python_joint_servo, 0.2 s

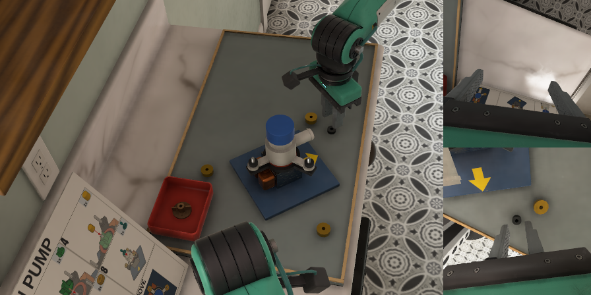R joints 90 71 -100 125 -95 82 20, 451 -336 59, 0 0 -100, 56 -83 0, 26. L joints 92 41 -78 103 -86 103 -117, 573 184 210, 0 0 -100, 0 100 0, 110. Torso joints 688. Base. Camera 495 464 980, 15 -60 -78, -99 -11 -10
right.servo_j([1.573, 1.239, -1.739, 2.183, -1.666, 1.436, 0.352])
right.gripper.move(0.026)
left.servo_j([1.600, 0.709, -1.359, 1.793, -1.498, 1.791, -2.047])
left.gripper.move(0.110)
torso.move(0.688)
base.move(0.000, 0.000, 0.000)

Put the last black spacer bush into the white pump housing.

right.servo_j([1.530, 1.231, -1.755, 2.172, -1.709, 1.397, 0.357])
